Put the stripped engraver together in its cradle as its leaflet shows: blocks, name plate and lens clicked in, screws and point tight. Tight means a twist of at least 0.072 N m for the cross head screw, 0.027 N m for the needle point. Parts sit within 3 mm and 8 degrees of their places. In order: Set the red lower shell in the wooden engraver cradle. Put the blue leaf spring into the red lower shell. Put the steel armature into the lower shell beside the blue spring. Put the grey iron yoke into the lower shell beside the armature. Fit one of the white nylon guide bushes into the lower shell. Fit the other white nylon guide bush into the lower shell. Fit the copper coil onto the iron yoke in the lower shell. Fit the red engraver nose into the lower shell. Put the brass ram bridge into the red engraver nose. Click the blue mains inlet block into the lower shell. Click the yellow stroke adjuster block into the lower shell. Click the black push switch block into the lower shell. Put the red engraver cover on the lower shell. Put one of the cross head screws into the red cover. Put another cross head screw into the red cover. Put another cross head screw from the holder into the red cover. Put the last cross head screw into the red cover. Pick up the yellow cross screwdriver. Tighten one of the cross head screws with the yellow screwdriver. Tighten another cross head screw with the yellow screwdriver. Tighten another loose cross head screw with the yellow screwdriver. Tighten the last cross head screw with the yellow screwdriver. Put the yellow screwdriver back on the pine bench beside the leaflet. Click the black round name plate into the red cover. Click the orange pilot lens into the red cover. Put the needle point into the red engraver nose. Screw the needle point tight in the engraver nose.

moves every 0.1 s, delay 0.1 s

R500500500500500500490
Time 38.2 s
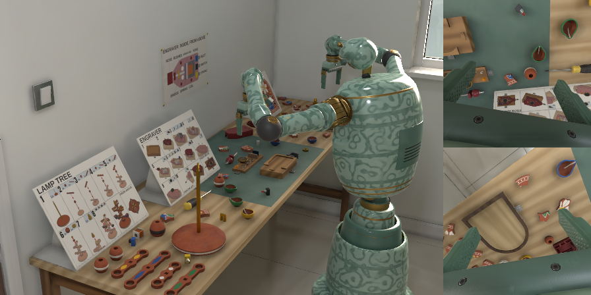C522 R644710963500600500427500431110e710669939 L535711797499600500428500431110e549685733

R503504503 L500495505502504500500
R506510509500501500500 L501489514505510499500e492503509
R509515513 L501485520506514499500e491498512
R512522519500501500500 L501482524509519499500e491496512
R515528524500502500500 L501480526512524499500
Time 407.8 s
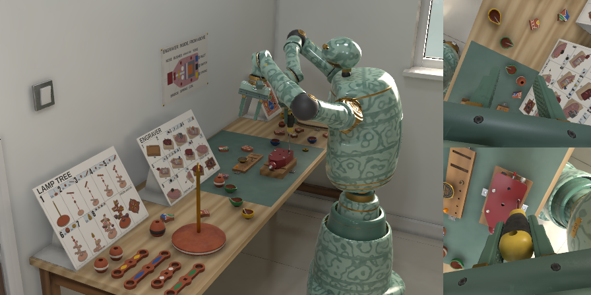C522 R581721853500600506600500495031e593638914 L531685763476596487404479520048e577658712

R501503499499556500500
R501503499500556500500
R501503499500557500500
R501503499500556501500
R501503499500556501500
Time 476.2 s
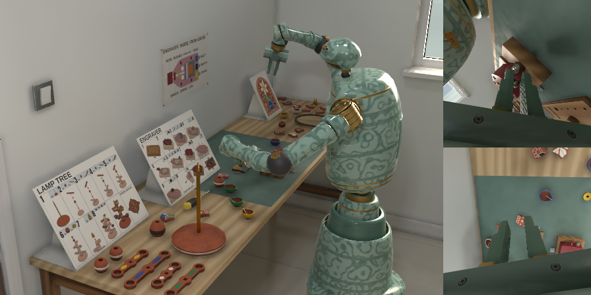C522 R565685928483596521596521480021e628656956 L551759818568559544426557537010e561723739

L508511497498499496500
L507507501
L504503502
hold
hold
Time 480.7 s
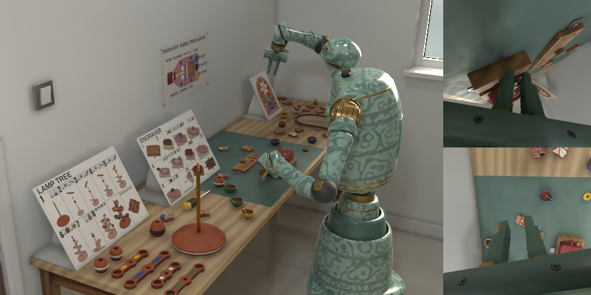C522 R565685928483596521596521480021e628656956 L554765819492556583429438535010e600738715

L498500496
L498500496
L498499495
L498499496
hold
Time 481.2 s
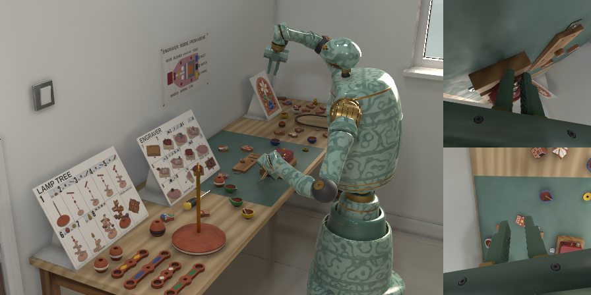C522 R565685928483596521596521480021e628656956 L553765818493555583429438535011e600737714

hold
L500500500500500500500
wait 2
L500499499
L500500500
L500500500
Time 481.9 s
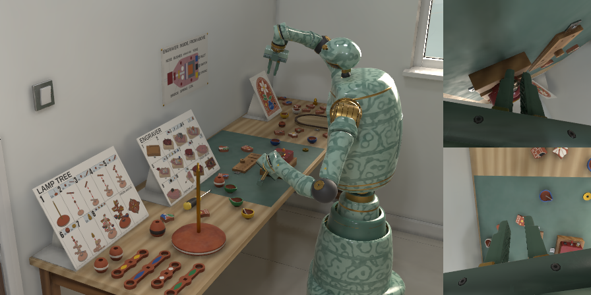C522 R565685928483596521596521480021e628656956 L553765818493555583429439535010e600737714

hold
hold
L501499500500500500511
hold
hold
L500500500
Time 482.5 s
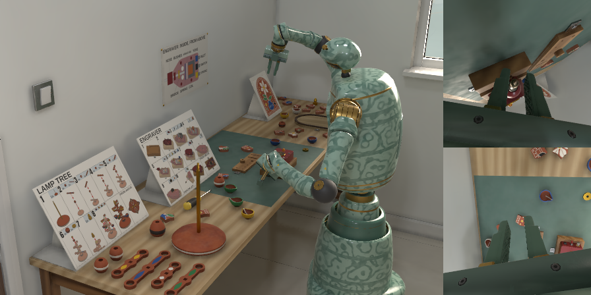C522 R565685928483596521596521480021e628656956 L553765818493556583429439535021e600737714

L500500500498500497500
L501500500488498486500
L502501500478497475500
L502501500474497470500
L503501500473498468500
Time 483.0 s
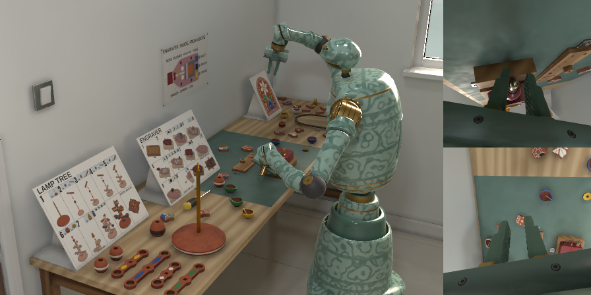C522 R565685928483596521596521480021e628656956 L554766819510574566414474543021e584733720

L504500500472500468500
L504499501472502469500
L504499501473503469500
L505498500473504468500
L505497500473506468500
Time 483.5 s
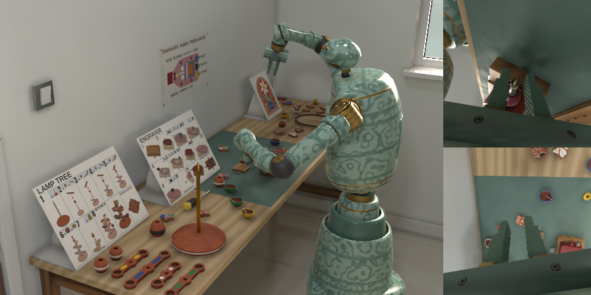C522 R565685928483596521596521480021e628656956 L556766819554579530418540541021e563725737

L503497501477506471500
L501497501486504483500
hold
hold
L500500500
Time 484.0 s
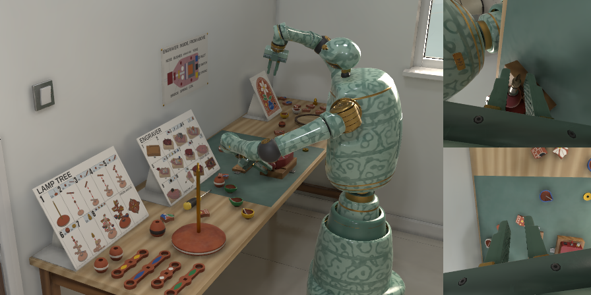C522 R565685927483596521596521480021e628656956 L557765819579561506440574530021e553717758

hold
hold
L501499500500500500487
hold
hold
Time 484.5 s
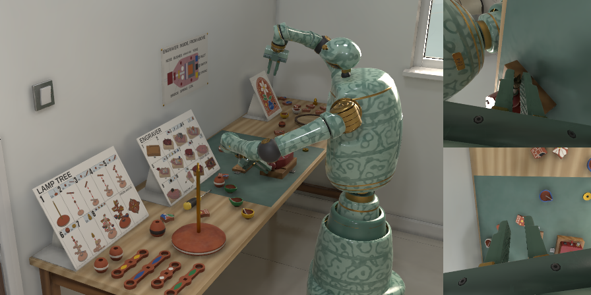C522 R565685928483596521596521480021e628656956 L557765819579561506440574530010e553717758

hold
L500500500502500503497
L500501500507500513500
L500502500512499523500
L499501501514499528500
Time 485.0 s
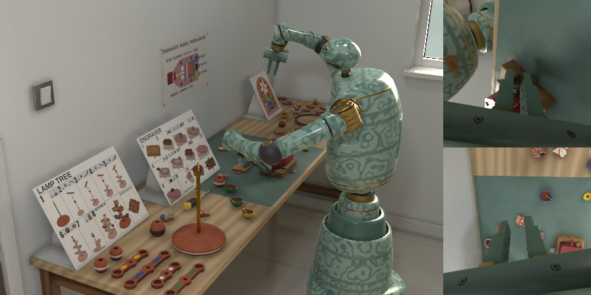C522 R564685928484596521596521480021e628656956 L556765819570570510431564535010e554717754

L498500501514500528500e518514467
L498501501515500528500
L498501501515500528500
L498500501514500528500
L498500501514500528500
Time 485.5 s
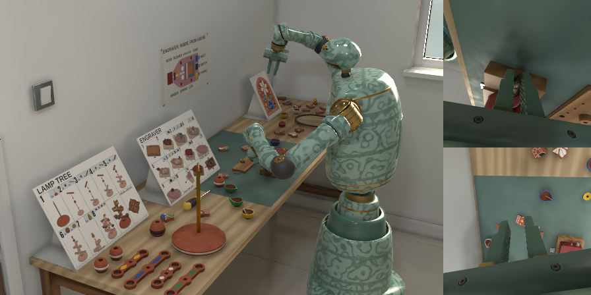C522 R565685928483596521596521480021e628656956 L555766820521591535411503545010e567726733

L498499501515499528500
L498499501515499528500
L498499501514500528500
L498499501514500528500
L498498501515499529500
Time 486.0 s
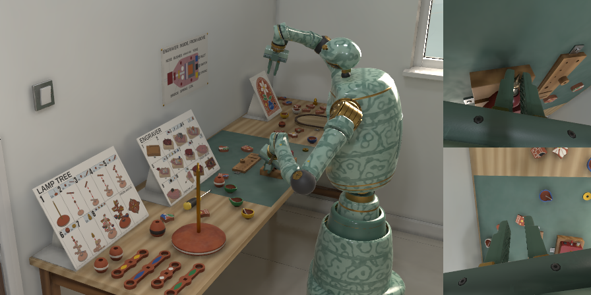C522 R565685928483596521596521480021e628656956 L554765821475578558424447538010e586734720

L499498500514499526500
L500499500508500516500
hold
hold
hold
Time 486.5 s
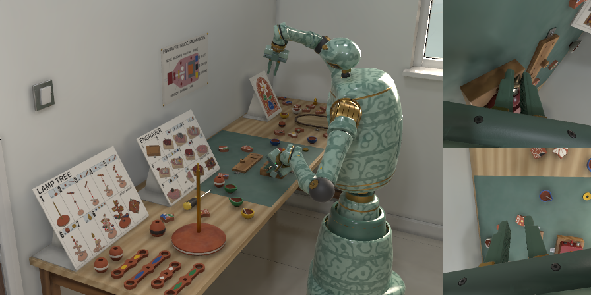C522 R565685928483596521596521480021e628656956 L554765821457561567440425530010e597737715

hold
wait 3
L499501500500500500511
hold
L500500500
hold
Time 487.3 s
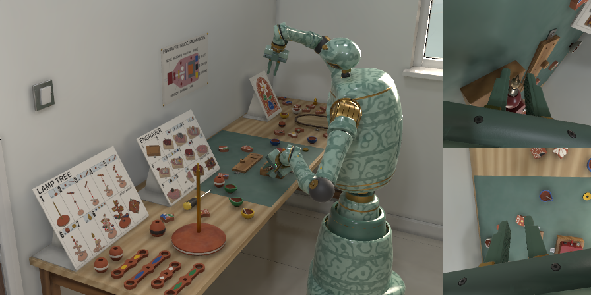C522 R565685928483596521596521480021e628656956 L554765821458561567440426530021e597737715

L501500500498499497500
L501501500492500485500
L501502499487500473500
L502502499484501467500
L504501499483501466500
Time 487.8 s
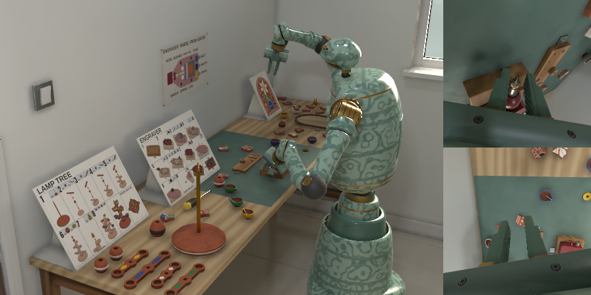C522 R565685928483596521596521480021e628656956 L554766821471575560426443536021e588735719

L504499499482501466500
L504499498482501466500
L503499498482501466500
L503498498483501466500
L503498499483501466500
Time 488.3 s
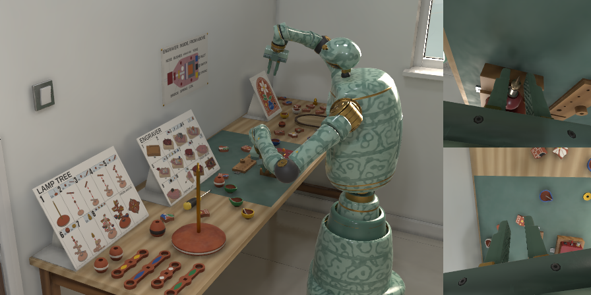C522 R565685928483596521596521480021e628656956 L556766820531590530411516543021e562723738

L503498499483501467500
L502498498483501467500
L502497498484500470500
L501497500491500483500
L501498500497500495500
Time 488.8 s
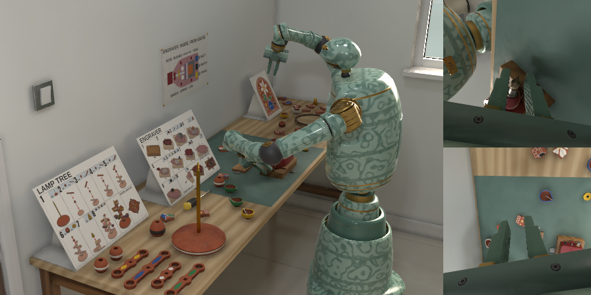C522 R564685928484596521596521480021e628656956 L556765819578562507439573531021e553717758

L501499500
hold
L500500500
L500500500500500500487
hold
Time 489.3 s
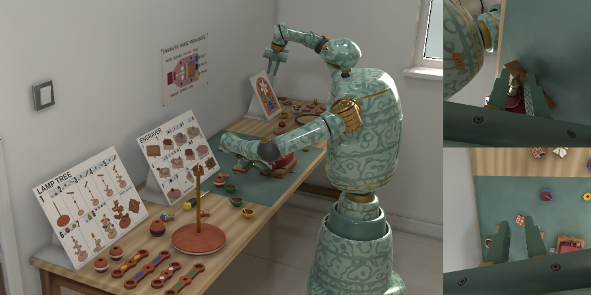C522 R564685928483596521596521480021e628656956 L556765819579561506440574530021e553716758

hold
hold
L501500500502500503500
L500501500507500513497e507508480
L500501500512499523500
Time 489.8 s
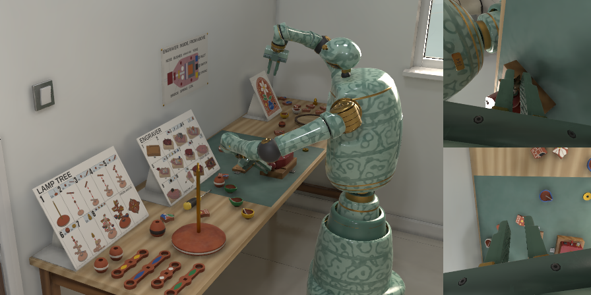C522 R564685928484596521596521480021e628656956 L557765819576564507437571532010e554718755

L499501501514499528500
L498501501514500529500
L498501501515500528500
L498500501515500528500
L498500501514500528500
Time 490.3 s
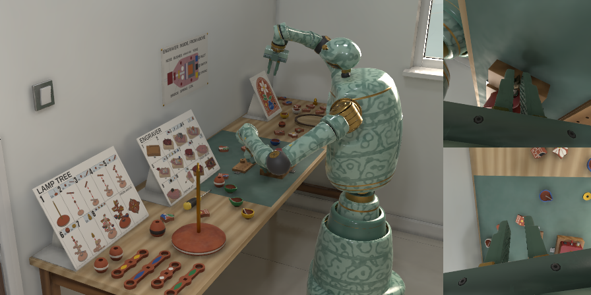C522 R565685928483596521596521480021e628656956 L556766820540588526414527543010e561723740

L498500501514500528500
L498500501515499528500
L498499501515499528500e538520475
L498499501515500528500
L498499501514500528500
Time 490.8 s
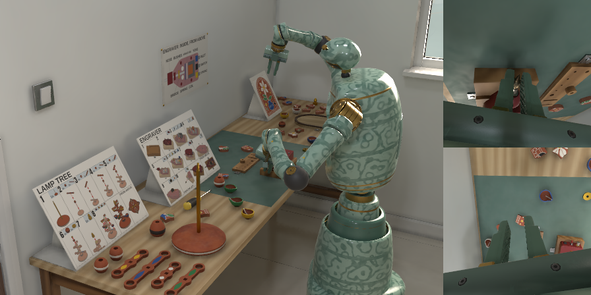C522 R565685928483596521596521480021e628656956 L554766820487585552417462541010e582734722

L498498501514499529500
L499498500513499526500
L500499500508500516500
L500500500
hold
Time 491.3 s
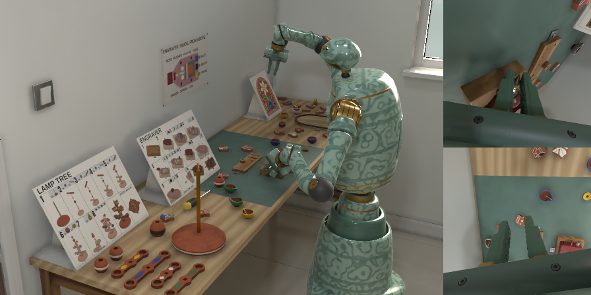C522 R565685928483596521596521480021e628656956 L554765821457561567440426530010e598738715

hold
hold
L501500500500500500511
hold
hold
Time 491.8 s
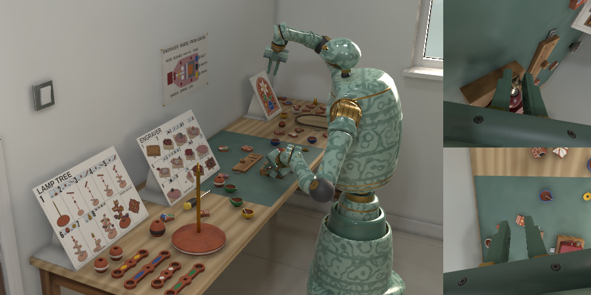C522 R565685928483596521596521480021e628656956 L554765821457561567440426530021e598738715

hold
L500500499499500497500
L500501499493500485500
L501502500486500472500
L503502500483501467500
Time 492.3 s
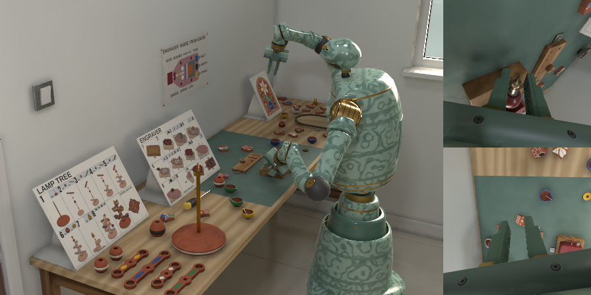C522 R565685928483596521596521480021e628656956 L554766821471575560426443536021e588736719

L504501499483501466500
L503500498483501466500
L503499498482501466500
L503498498482501466500
L503498499483501467500
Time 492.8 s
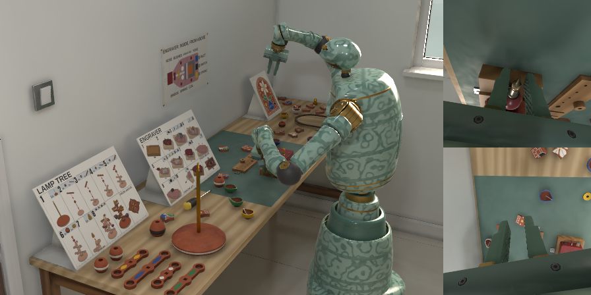C522 R565685928483596521596521480021e628656956 L555766820520591536410503544021e569728731

L503498499483501467500
L503498498482501467500
L502497498482500467500
L502497499485500470500
L501497500491500482500
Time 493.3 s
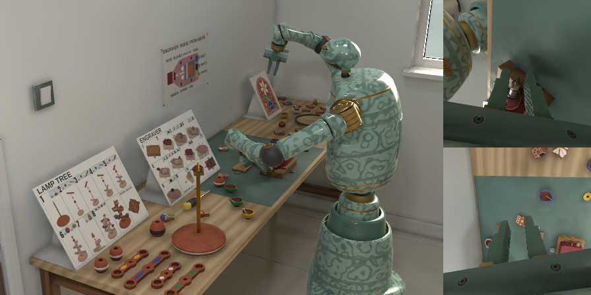C522 R564685928483596521596521480021e628656956 L557765819576565508436570532021e553717756

hold
hold
hold
L500500500500500500487
hold
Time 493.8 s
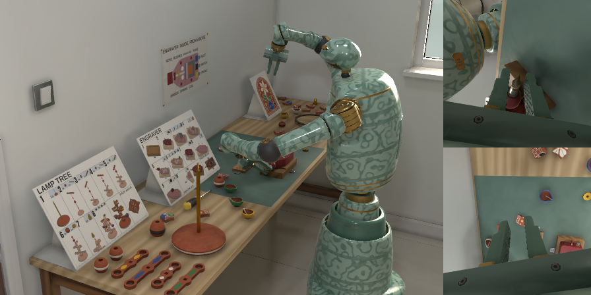C522 R565685928483596521596521480021e628656956 L557765819579561506440574530021e553717758

hold
hold
L501500500502500503500
L500501500507500513497
L500501501512500523500e512511468
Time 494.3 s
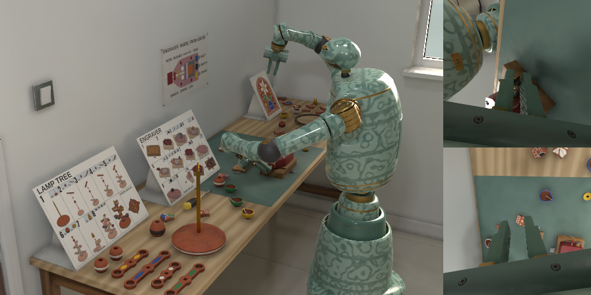C522 R564685928484596521596521480021e628656956 L556765819574567509434568533010e554717754

L499501501514499528500
L498500501515499528500
L498500501515500528500
L498500501514500528500
L498500501514500528500
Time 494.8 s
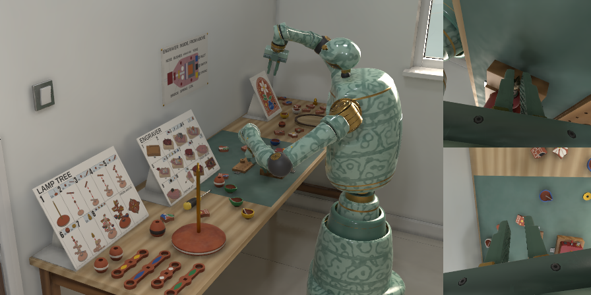C522 R565685928484596521596521480021e628656956 L555766820530590530411515544010e564725736

L498499501515500528500
L498499501515500528500
L498499501515499528500e539519475
L498499501515499528500
L499499501514499529500
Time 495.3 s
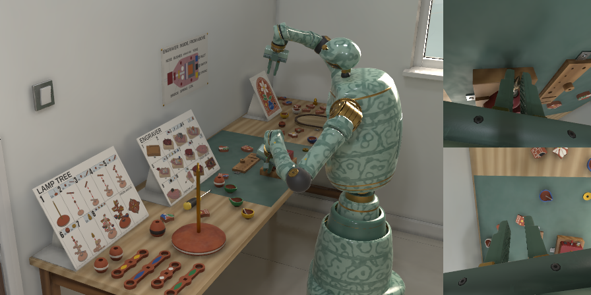C522 R565685928483596521596521480021e628656956 L554766820483583554419457540010e582734722

L498498501514499529500
L498498500513500526500
L500499500508500516500
hold
hold
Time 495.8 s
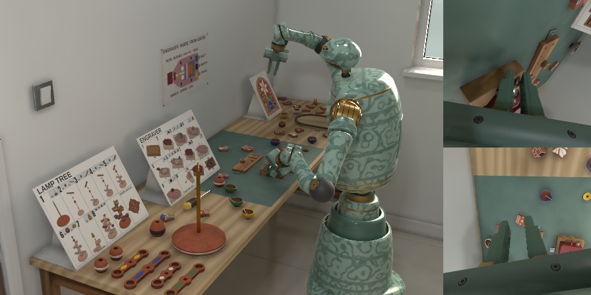C522 R565685928483596521596521480021e628656956 L554765821457561566440425530010e598738715

hold
hold
L501500500500500500511
L500500500
hold
hold
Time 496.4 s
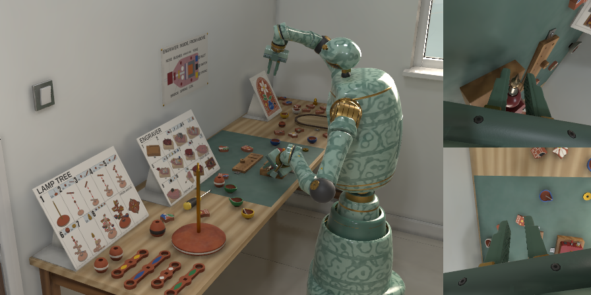C522 R565685928483596521596521480021e628656956 L554765821457561566440426530021e598738715

L501501499499500497500
L501502499493500484500
L502502500486500472500
L502501500483501468500
L503501499483502466500
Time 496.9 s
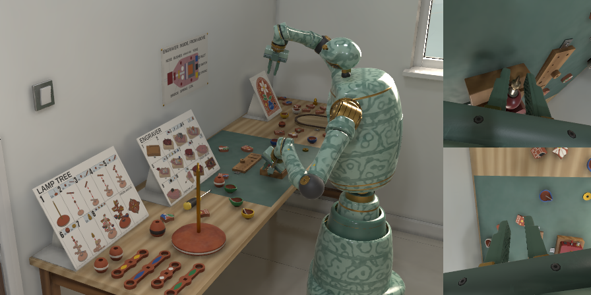C522 R564685928483596521596521480021e628656956 L554766821481581555420455539021e583734722

L504500498483501466500
L503499498482501466500
L503499498482501466500
L503498498483501466500
L503497498483501466500
